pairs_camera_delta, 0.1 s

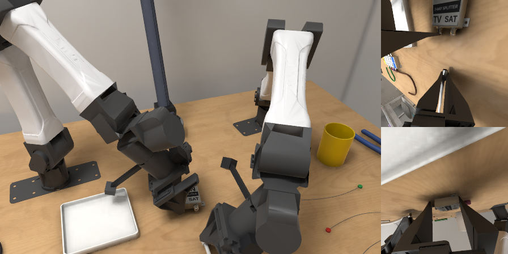R -29 157 681, 61 59 53, -15 -58 80, 60. L 30 207 591, -57 71 41, 82 45 36, 11. Camera 538, 0 -81 -58

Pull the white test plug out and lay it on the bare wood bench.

R: position x=+0 y=+0 z=+0 rotation rx=+0.0 ry=-0.1 rz=-0.1 grip=-10 | L: position x=+3 y=+4 z=-7 rotation rx=-1.7 ry=-0.4 rz=-0.4 grip=-10
